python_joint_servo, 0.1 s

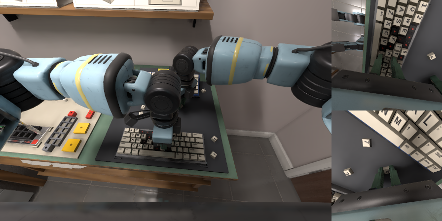R joints 128 16 -107 79 100 -77 20, 571 -65 20, -1 0 -100, 66 -75 0, 17. L joints 124 15 -94 112 94 -86 2, 385 5 49, -6 0 -100, 99 -8 -6, 25. Torso joints 335. Base. Head 0 51. Camera 213 0 429, 62 0 -78, 0 -100 0
right.servo_j([2.240, 0.273, -1.861, 1.377, 1.737, -1.343, 0.346])
right.gripper.move(0.017)
left.servo_j([2.170, 0.270, -1.642, 1.961, 1.648, -1.496, 0.031])
left.gripper.move(0.025)
torso.move(0.335)
base.move(0.000, 0.000, 0.000)
head.move(0.001, 0.898)

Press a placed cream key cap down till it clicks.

right.servo_j([2.238, 0.273, -1.861, 1.374, 1.739, -1.342, 0.342])
right.gripper.move(0.013)
left.servo_j([2.164, 0.270, -1.647, 1.958, 1.647, -1.493, 0.027])
